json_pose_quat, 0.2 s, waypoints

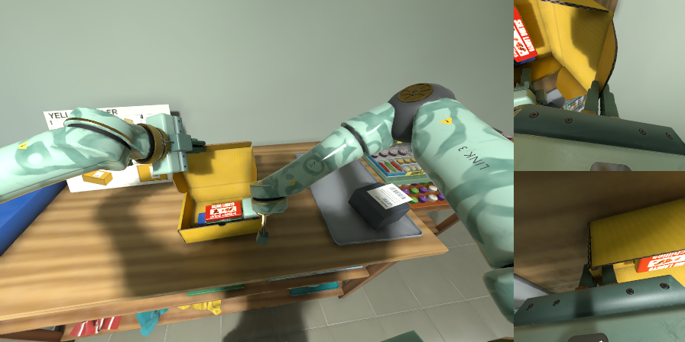R 482 -98 41, 41 -2 -91, 5 100 0, 9. L 555 44 271, 66 -51 -55, 63 -3 78, 5. Base. Head -13 42. Camera 172 -18 518, 72 -16 -68, -22 -98 0
{"right": {"position": [0.482, -0.098, 0.041], "rotation": [0.208, 0.027, 0.978, -0.004], "gripper": 0.009}, "left": {"position": [0.555, 0.044, 0.271], "rotation": [0.455, 0.707, 0.527, 0.125], "gripper": 0.005}, "base": [0.000, 0.000, 0.000], "head": [-0.219, 0.742]}

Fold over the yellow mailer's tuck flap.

{"right": {"rotation": [0.209, 0.026, 0.978, -0.003], "gripper": 0.000}, "left": {"position": [0.551, 0.045, 0.261], "rotation": [0.498, 0.693, 0.489, 0.179], "gripper": 0.007}}
